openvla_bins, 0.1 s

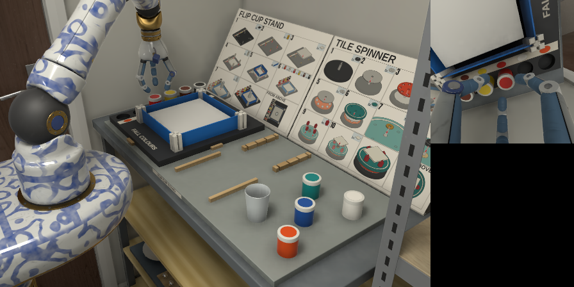R -185 -184 1409, 4 87 49, -96 -11 27, 51, tips 0 -33 147, 29 17 147, -29 17 146. Base. Camera 644, -3 -87 -49

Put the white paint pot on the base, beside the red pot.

141 133 114 128 129 129 91 128 128 128 128 128 128 128 128 128 128 128 128
